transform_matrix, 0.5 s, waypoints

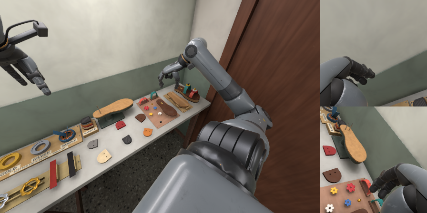R 392 -489 204, 0 1 -100, 93 36 0, 64, tips 17 7 124, 27 87 125, 6 87 125, -13 40 66. L 603 -52 340, 0 0 -100, -100 0 0, 96, tips 17 13 122, 29 -106 123, 6 -107 125, -18 -107 121. Camera 103 -63 539, 46 -55 -69, -77 -64 0
right matrix: -0.362 0.932 -0.001 0.392 0.932 0.362 0.005 -0.489 0.005 0.001 -1.000 0.204; gripper: 0.064; thumb: 0.017 0.007 0.124; index: 0.027 0.087 0.125; middle: 0.006 0.087 0.125; ring: -0.013 0.040 0.066
left matrix: 0.001 -1.000 0.000 0.603 -1.000 -0.001 0.000 -0.052 0.000 0.000 -1.000 0.340; gripper: 0.096; thumb: 0.017 0.013 0.122; index: 0.029 -0.106 0.123; middle: 0.006 -0.107 0.125; ring: -0.018 -0.107 0.121

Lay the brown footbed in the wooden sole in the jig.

right matrix: -0.832 0.555 -0.001 0.435 0.555 0.832 0.000 -0.499 0.001 0.000 -1.000 0.112; gripper: 0.060; thumb: 0.017 0.009 0.124; index: 0.027 0.085 0.125; middle: 0.006 0.085 0.125; ring: -0.013 0.040 0.067
